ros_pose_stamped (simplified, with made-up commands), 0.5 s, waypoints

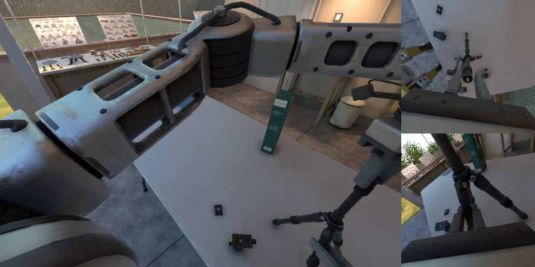R 420 -68 152, 64 69 -34, 65 -72 -25, 18. L 457 -67 367, 0 -1 -100, 76 -65 0, 30. Base. Camera 108 53 623, 62 49 -61, 62 -79 0
right_pose: {position: {x: 0.4199, y: -0.0682, z: 0.1517}, orientation: {x: -0.787, y: -0.224, z: -0.490, w: 0.301}}
right_gripper: {position: 0.0182}
left_pose: {position: {x: 0.4571, y: -0.0666, z: 0.3666}, orientation: {x: 0.908, y: 0.420, z: -0.003, w: 0.003}}
left_gripper: {position: 0.0298}
base: {forward: 0.0000, left: 0.0000, turn_left: 0.000}

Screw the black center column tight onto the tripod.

right_pose: {position: {x: 0.4199, y: -0.0681, z: 0.1518}, orientation: {x: -0.786, y: -0.224, z: -0.491, w: 0.301}}
right_gripper: {position: 0.0149}
left_pose: {position: {x: 0.4565, y: -0.0664, z: 0.3666}, orientation: {x: 0.581, y: 0.814, z: 0.002, w: -0.001}}
